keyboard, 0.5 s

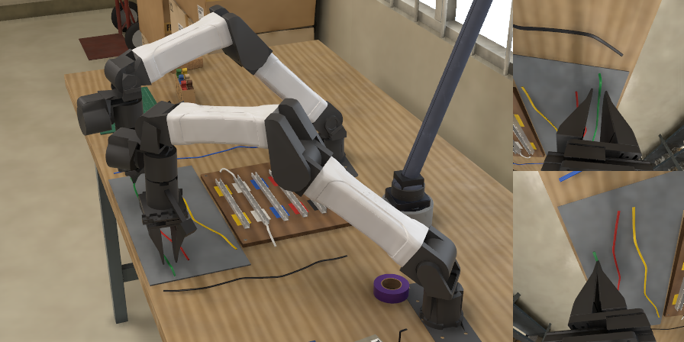R -274 819 1554, 1 100 1, 96 -1 28, 0. L -176 836 1282, -4 100 4, -96 -3 -28, 20. Camera 862, -1 46 89, 100 2 0

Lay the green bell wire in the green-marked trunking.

L> a1 f7
